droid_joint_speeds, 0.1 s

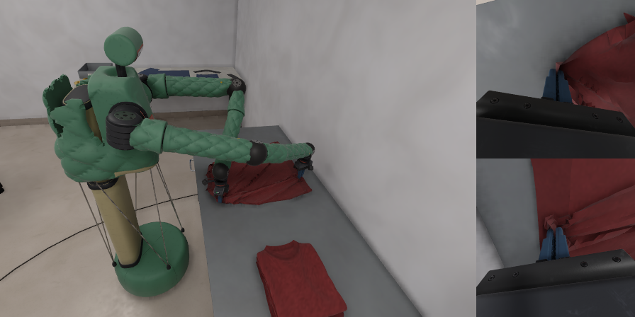R joints 79 10 -106 43 95 -70 -72, 1024 -75 830, 0 0 -100, -97 -26 0, 3. L joints 94 -4 -127 110 79 -54 94, 478 -202 830, 0 0 -100, 39 92 0, 2. Torso joints 778. Base. Camera 317 -1151 1814, 21 79 -58, 98 -21 5

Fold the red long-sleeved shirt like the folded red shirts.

[0.00, 0.00, 0.00, 0.00, 0.00, 0.00, 0.00, 0.83, 0.00, 0.00, 0.00, 0.00, 0.00, 0.00, 0.00, 0.98, 0.000, 0.000, 0.000, 0.00]
